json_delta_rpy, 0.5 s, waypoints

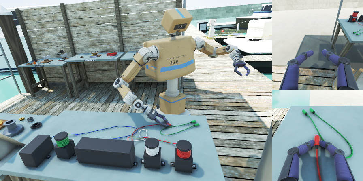R 353 -353 873, 59 56 -58, 68 -73 0, 10, tips 0 -16 146, 0 11 146. L 404 370 1069, 72 -51 -47, -58 -81 -1, 23, tips 0 20 146, 0 -19 146. Base. Camera 1090 -943 1562, -81 42 -41, 49 87 -8

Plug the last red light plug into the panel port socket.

{"right": {"position": {"x": -2.3, "y": -15.7, "z": 13.3}, "rotation": {"roll": -0.7, "pitch": 0.2, "yaw": -3.7}, "grip": 0.00, "thumb": {"thumb_x": 0.0, "thumb_y": 34.9, "thumb_z": -21.8}, "index": {"index_x": 0.0, "index_y": -44.0, "index_z": -33.7}}, "left": {"position": {"x": -0.3, "y": -0.1, "z": 0.3}, "rotation": {"roll": -0.1, "pitch": 0.1, "yaw": 0.0}, "grip": 0.17, "thumb": {"thumb_x": 0.0, "thumb_y": -0.8, "thumb_z": 0.7}, "index": {"index_x": 0.0, "index_y": -0.1, "index_z": 0.0}}}
